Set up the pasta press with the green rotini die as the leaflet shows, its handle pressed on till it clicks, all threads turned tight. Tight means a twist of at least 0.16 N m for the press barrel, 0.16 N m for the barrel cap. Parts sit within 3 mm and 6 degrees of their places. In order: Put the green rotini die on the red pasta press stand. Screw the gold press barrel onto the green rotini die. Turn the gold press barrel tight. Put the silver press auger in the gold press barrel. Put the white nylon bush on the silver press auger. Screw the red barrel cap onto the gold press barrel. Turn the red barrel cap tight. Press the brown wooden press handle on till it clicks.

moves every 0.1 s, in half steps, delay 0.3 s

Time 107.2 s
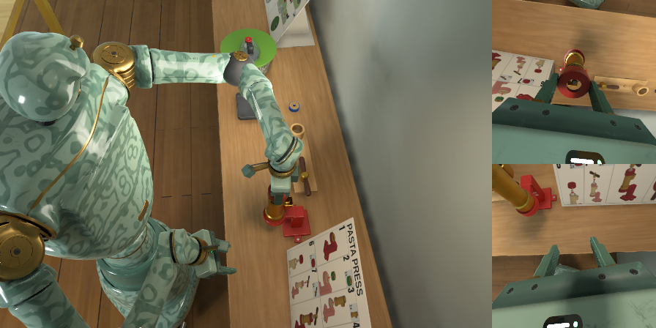C559 R492761329556582513523500403060e429726257 L524745369500600500505500600057e496693437

L498522499
L500510500
hold
hold
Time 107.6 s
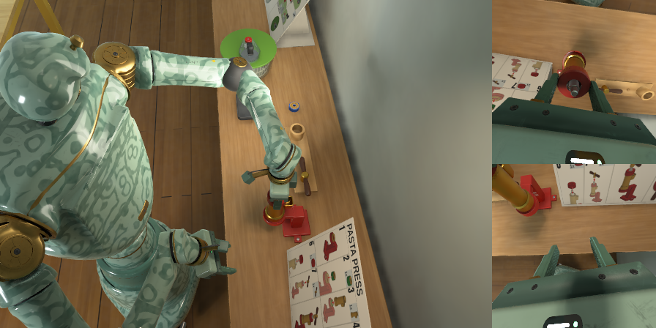C559 R491761329556582513523500403060e429726258 L523751370500600500505500600057e495696437

L500504500500516500500
L500502500500536500500
L500502500500566500500
L498502499500592500500
L498502499502604501500e493524495
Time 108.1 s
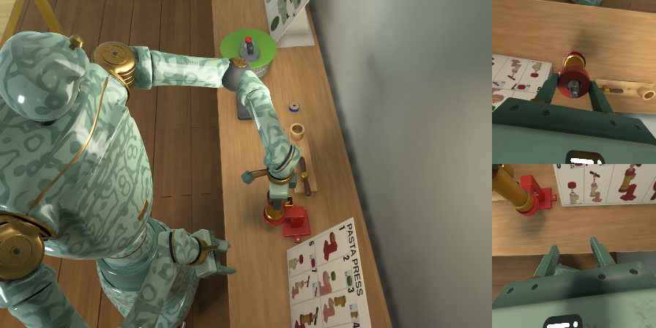C559 R491761329556582513523500403060e429726257 L523751370501600500513500599057e495697437

L498502499502608501500
L498502499502608501500
L498502499500608500500
L498502499500608500500
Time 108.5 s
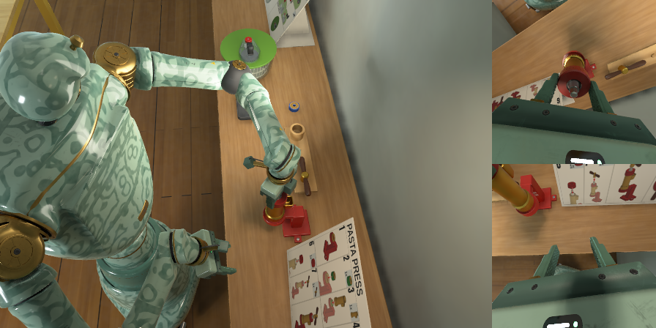C559 R492761329556582513523500403060e429726257 L523751370500600500572500570057e494701436

L498502499500608500500
L498502499500608500500e492526493
L498502499500608500500
L498502499500608500500
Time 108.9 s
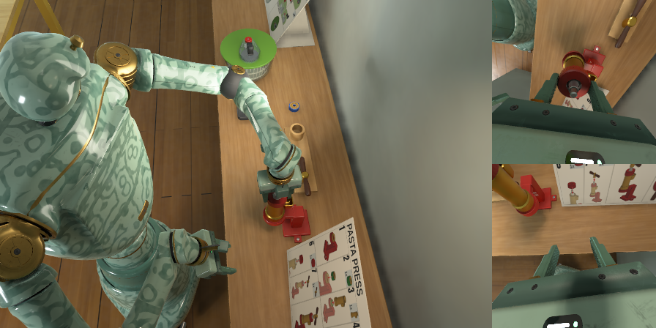C559 R492761329556582513523500403060e429726257 L523751370500600500600500497057e493704435

L497502501500608500500
L497502501500608500500e489524489
L497502501502610501500
L497502501500610500500
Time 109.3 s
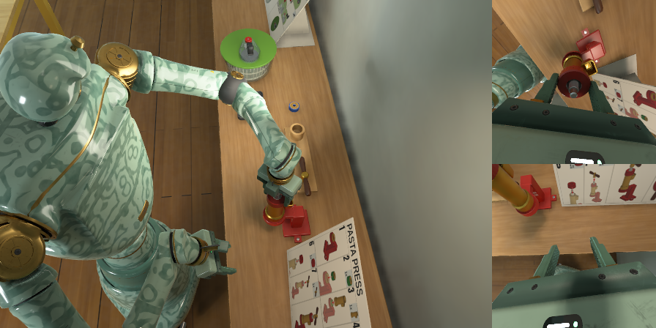C559 R492761329556582513523500403060e429726257 L523751370500600499568499427057e492709434

L497502501500608500500
L497502501502608501500e490522487
L497502501502608501500
L497500501500608500500
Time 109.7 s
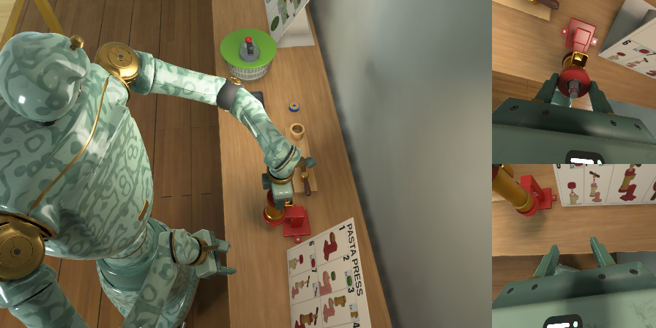C559 R492761329556582513523500403060e429726257 L523751370500600499494499400057e490713432

L497500501500608500500e497508497
L497500501503608499500
L497500501500606500500
L497500501500594500500
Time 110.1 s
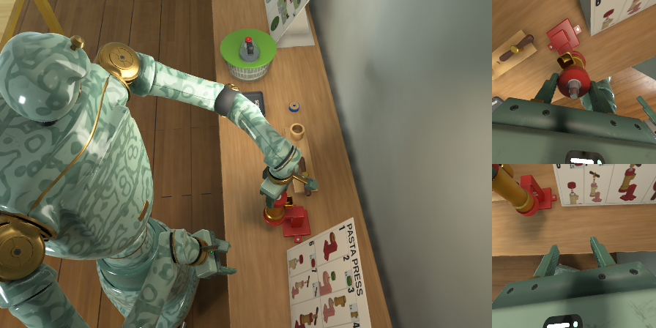C559 R492761329556582513523500403060e429726257 L523751369500600499425500434057e488716430

L497500501501574498500
L497500501500542500500
L497500501500516500500
hold
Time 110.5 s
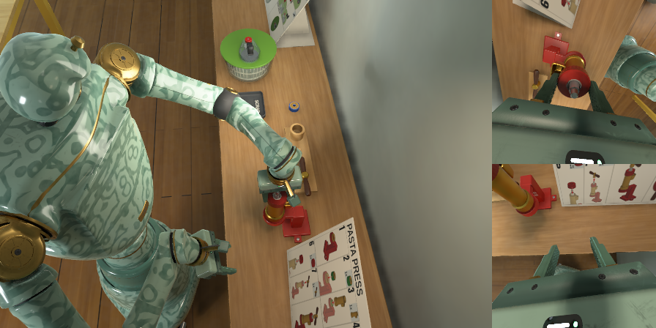C559 R492761329556582513523500403060e429726257 L523751369500600500400500500057e487719428

hold
L497500501500500500512
hold
hold
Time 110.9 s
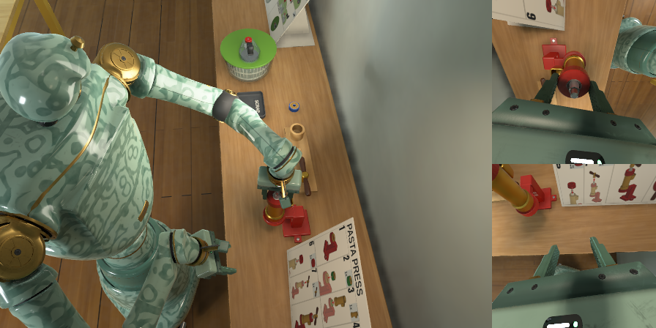C559 R492761329556582513523500403060e429726257 L523751369500600500401500513057e487719428

hold
L500500500500496500500
L500500500500484500500
L499502502500466500500
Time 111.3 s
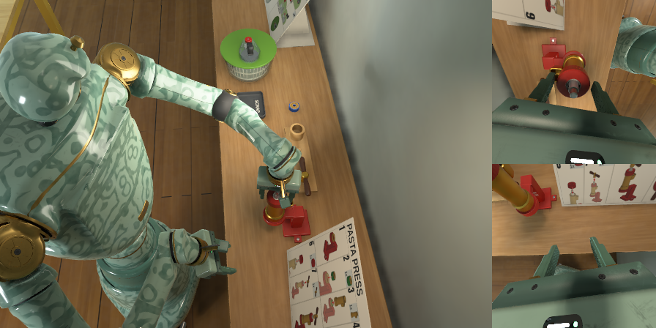C559 R492761329556582513523500403060e429726257 L523751370500600500401500513069e487719428

L499500502500436500500e504492506
L500500500500408500500
L500500500500396500500
L500498500501394498500
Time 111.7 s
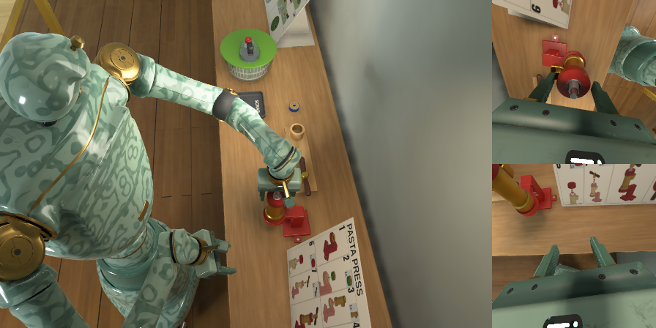C559 R492761329556582513523500403060e429726257 L523752370500600500401500486069e487718429

L498498499500394500500e510482508
L497498501500394500500
L499498502500394500500
L500498500500394500500
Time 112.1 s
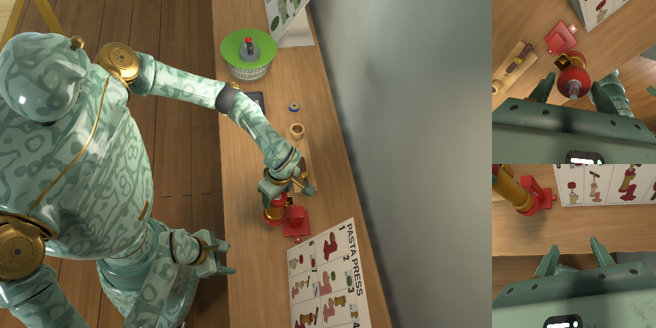C559 R492761329556582513523500403060e429726257 L523752370500600500440500420069e489714432

L500498500500392500500e507484505
L500500500500394500500
L500498500500394500500
L500498500500394500500
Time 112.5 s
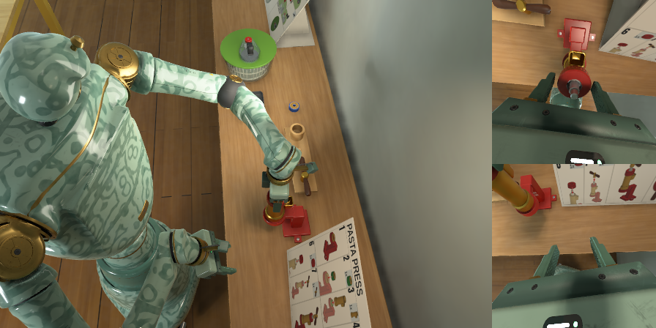C559 R492761329556582513523500403060e429726257 L523752370500600500517500401069e491709434

L500498500501394498500
L497500501500394500500e505486504
L498498499500392500500
L498498499500394500500
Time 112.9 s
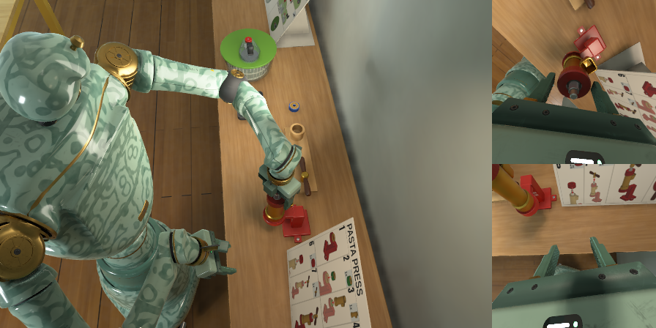C559 R492761329556582513523500403060e429726257 L523752370500600500582500443069e493705435

L500498500500394500500
L499500502500394500500
L499498502500392500500
L498498499500394500500e503488503
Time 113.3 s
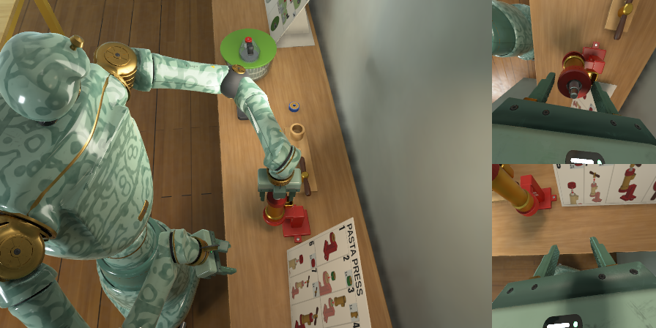C559 R492761329556582513523500403060e429726257 L523752370500600500598500519069e494701436

L498498499498394499500
L500500500500396500500
L500498500500408500500
L498498499500426500500
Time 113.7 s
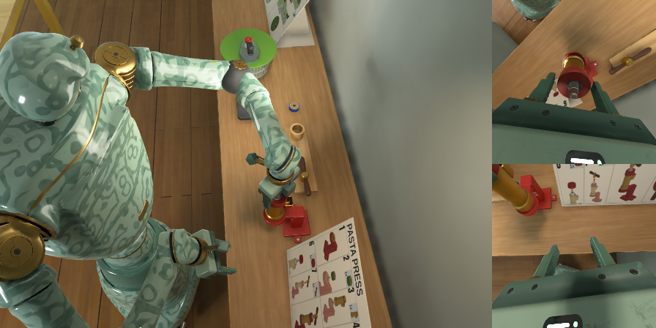C559 R492761329556582513523500403060e429726257 L523752370500600500555500584069e495698437

L498498499500458500500
hold
hold
hold
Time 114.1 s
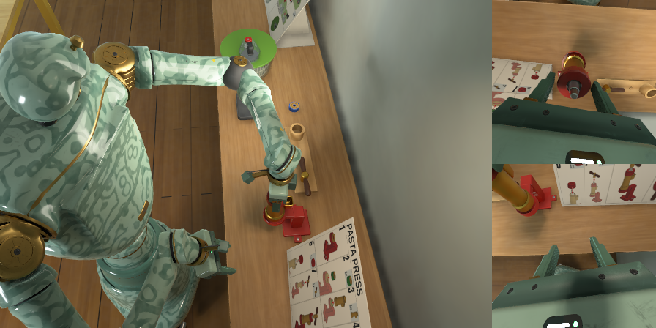C559 R492761329556582513523500403060e429726257 L523752370500600500504500600069e496694437

L500500500500500500460
L500500500500500500460
L499498502500500500460
L498498499500502500490
L498498499500516500490
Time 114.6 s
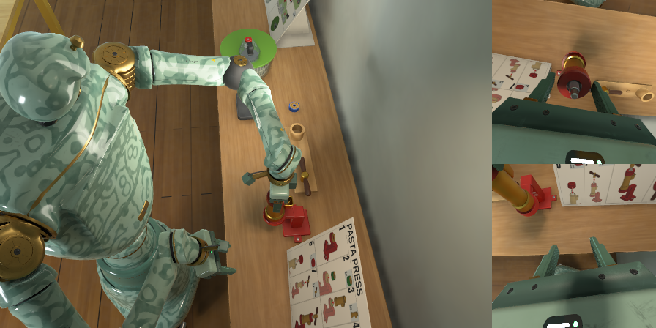C559 R492761329556582513523500403060e429726257 L523752370500600500503500600057e496694437

L498498499500544500490
L498498499500572500500
L498498499500592500500
L498498499500600500500e494524500
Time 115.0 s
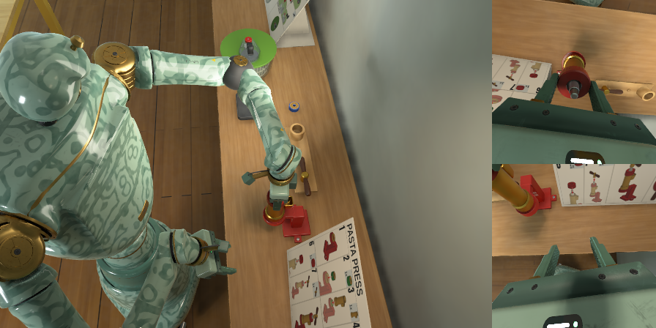C559 R492761329556582513523500403060e429726257 L523752370500600500512500599057e496695437

L498498499500604500500
L498498499500606500500
L498498499499606502500
L498498499499606502500
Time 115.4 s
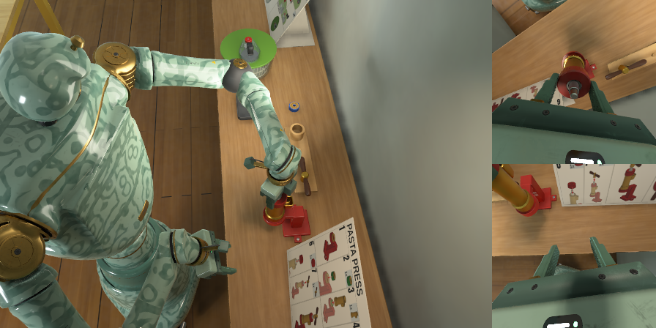C559 R492761329556582513523500403060e429726257 L523752370500600500573500569057e495699436

L497498501499604502500
L497498501499606502500
L497498501501606503500e492522493
L497498501502606501500
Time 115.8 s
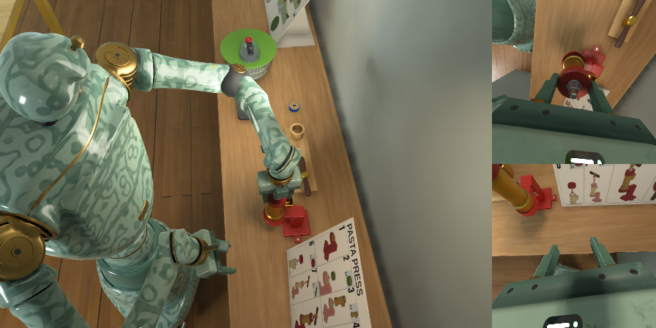C559 R492761329556582513523500403060e429726257 L523752370501600500600499497057e494703436

L497498501502606501500
L497498501502606501500
L497498501502604501500
L497498501502604501500e492520488
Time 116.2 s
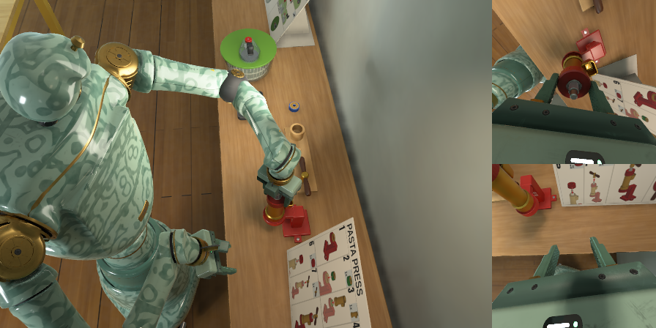C559 R492761329556582513523500403060e429726257 L523752370501600500567499426057e492707435

L497498501502606501500
L497498501502606501500
L497498501502606501500
L497498501502606501500e492518488
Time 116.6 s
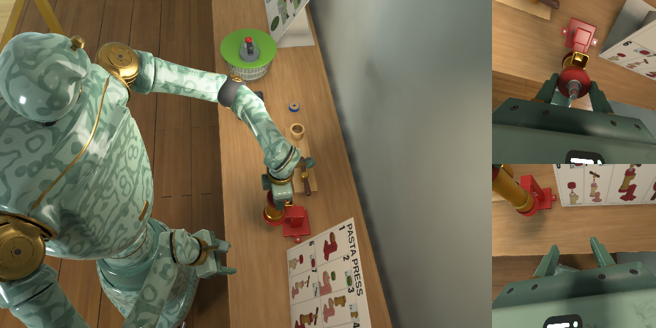C559 R492761329556582513523500403060e429726257 L523752370500600499496499400057e490712433

L497498501502606501500
L497498501502606501500
L497498501500606500500
L497498501500598500500e488520487
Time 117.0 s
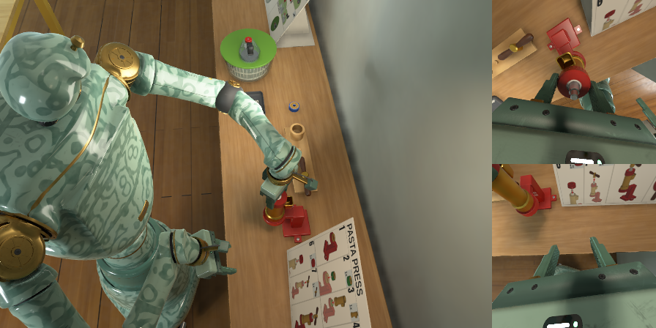C559 R492761329556582513523500403060e429726257 L523752369500600499426500433057e488715431

L497498501500584500500
L497498501500558500500
L497498501500526500500
hold
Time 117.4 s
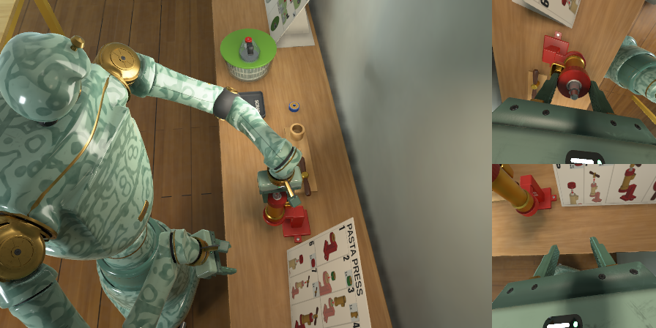C559 R492761329556582513523500403060e429726257 L523752369500600500400500501057e486719428

hold
L497498501500500500512
hold
hold
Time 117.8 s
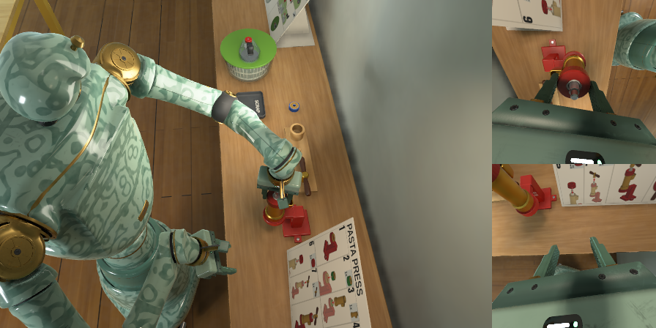C559 R492761329556582513523500403060e429726257 L523752369500600500402500520057e486720428

hold
L500498500500494500500
L500498500500470500500
L499500502500442500500
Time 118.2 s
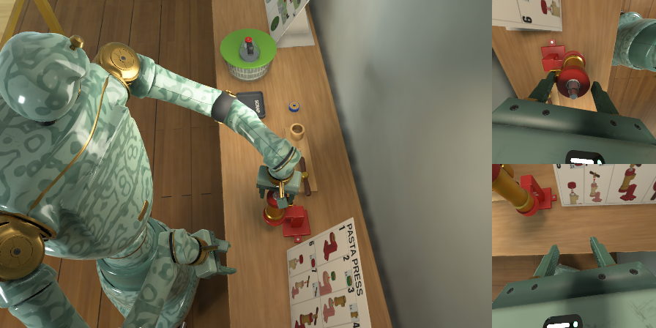C559 R492761329556582513523500403060e429726257 L523752370500600500402500520069e486720428

L499500502500416500500e507488509
L498498499500402500500
L498498499501396498500
L500498500501394498500
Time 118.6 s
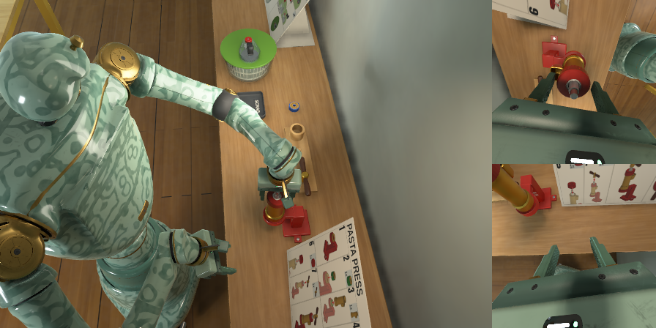C559 R492761329556582513523500403060e429726257 L523752370500600500401500490069e487718429

L500498500500396500500e508484507
L500498500500396500500
L498498499500394500500
L500498500500394500500
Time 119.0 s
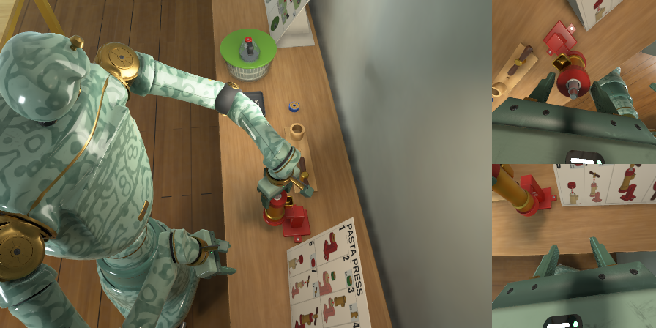C559 R492761329556582513523500403060e429726257 L523752370500600500436500423069e489713432

L499498502498394499500
L499500502500394500500e505488509
L500498500500394500500
L498498499500396500500
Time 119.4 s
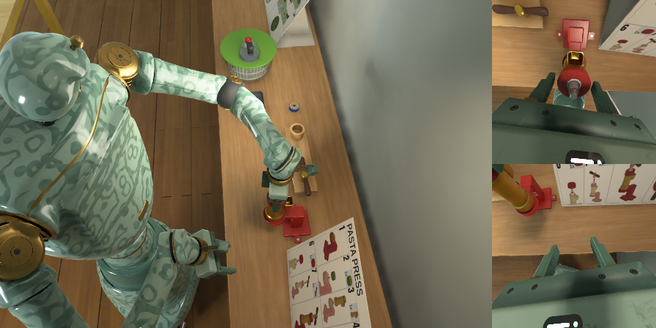C559 R492761329556582513523500403060e429726257 L523752370500600500510500400069e491709434

L500498500501394498500
L500500500500394500500
L500498500500396500500
L498498499500394500500e503486503
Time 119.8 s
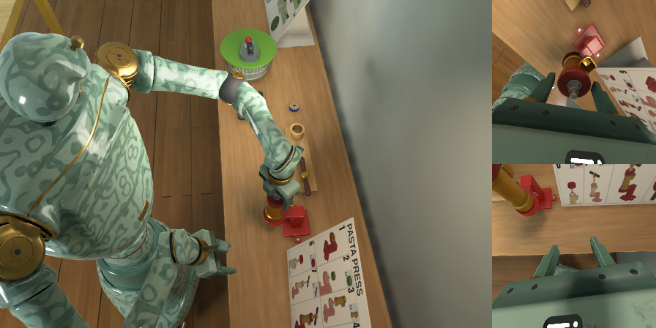C559 R492761329556582513523500403060e429726257 L523752370500600500578500437069e493705435

L498498499500394500500
L497500501500396500500
L499498502500394500500
L500498500500394500500
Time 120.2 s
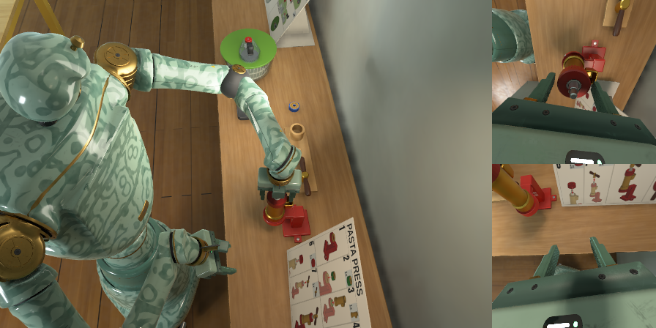C559 R492761329556582513523500403060e429726257 L523752370500600500599500511069e494701436

L500498500500396500500
L498498499498396499500e503488503
L498500499498408499500
L500500500500428500500
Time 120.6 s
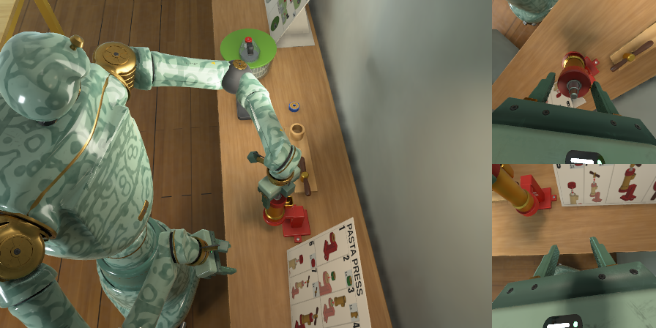C559 R492761329556582513523500403060e429726257 L523752370500600500562500578069e495696436

L500498500500458500500
L498498499500486500500
hold
hold
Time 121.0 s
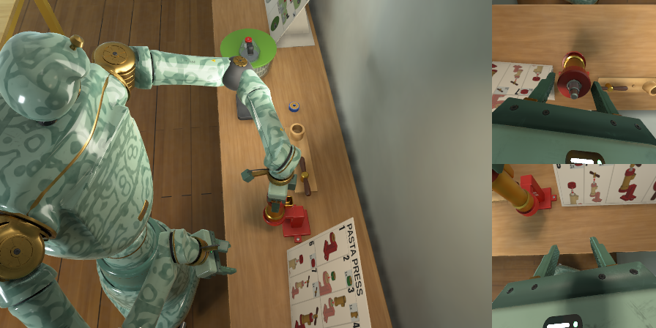C559 R492761329556582513523500403060e429726257 L523752370500600500505500600069e496695437

L500500500500502500460
L500500500500500500460
L498498499500500500460
L498498499500500500490
